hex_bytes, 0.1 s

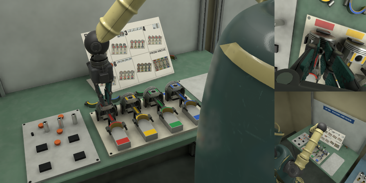R -157 580 900, 0 100 0, 93 -1 38, 13. Base. Camera 675, -3 52 85, 100 5 0

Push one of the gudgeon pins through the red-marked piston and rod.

800800800800800800BF1800800800
